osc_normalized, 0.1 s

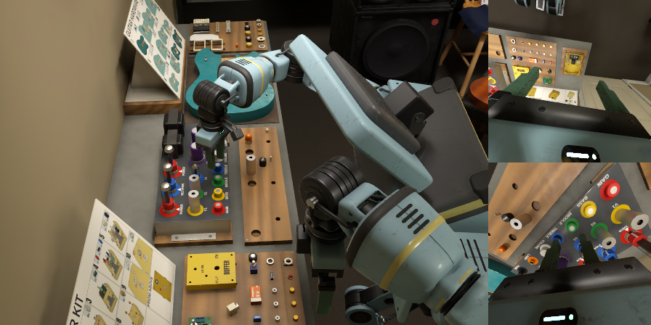R 550 -243 133, 0 0 -100, 44 90 0, 37. L 315 295 360, 0 0 -100, 0 100 0, 110. Base. Camera 404 811 1081, 5 -74 -67, -100 -5 -2

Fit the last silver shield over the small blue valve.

[-0.090, -0.092, -0.042, 0.000, 0.000, 0.000, 0.32, 0.000, 0.000, 0.000, 0.000, 0.000, 0.000, -1.00, 0.000, 0.000, 0.000]
